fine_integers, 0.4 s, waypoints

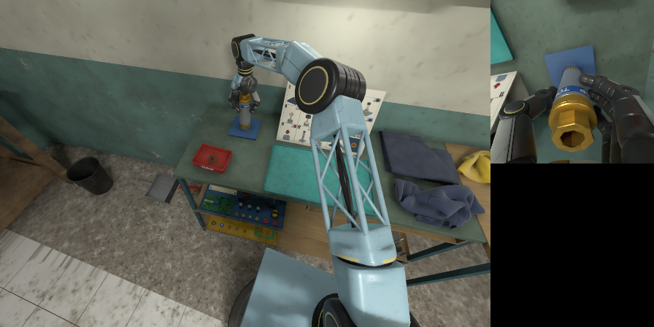R 766 538 147, 0 0 -100, 11 99 0, 51, tips 0 -37 176, 30 20 175, 0 37 178, -30 22 176. Camera 8 231 791, 55 22 -81, 37 -93 0
76563,53836,14687,-1668,-31351,35,5103,0,-3725,17578,3035,1965,17487,0,3708,17754,-3034,2212,17588

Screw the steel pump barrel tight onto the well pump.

76556,53909,14741,-12930,-28601,39,3635,0,-1495,16906,3034,922,17054,0,2457,17466,-3034,1096,17138
